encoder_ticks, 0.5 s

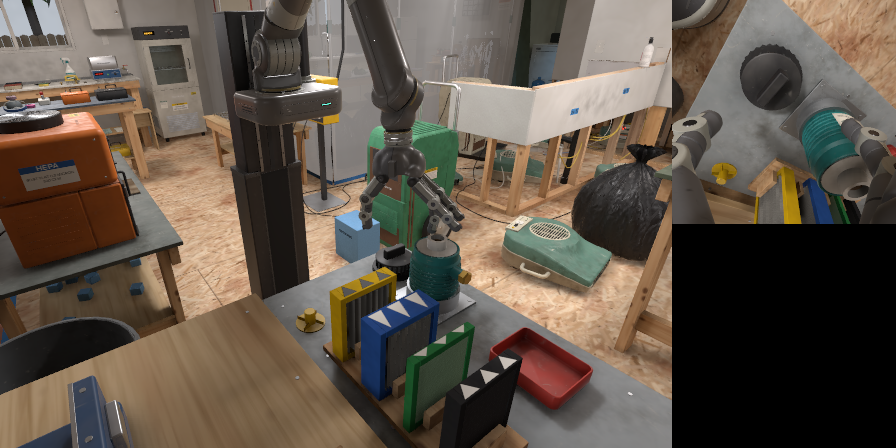R joints 4 41 3 110 -17 26 -31, 597 -19 136, 11 -3 -99, 84 54 7, 125, tips 0 -77 176, 30 125 157, 0 71 178, -30 124 157. Torso joints 908. Camera 1156 -592 536, -73 52 -45, 59 80 -4
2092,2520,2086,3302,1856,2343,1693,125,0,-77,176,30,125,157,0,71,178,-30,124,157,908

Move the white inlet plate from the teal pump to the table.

1936,2462,1924,3349,2015,2223,2070,92,0,-63,176,30,124,157,0,49,178,-30,124,158,908
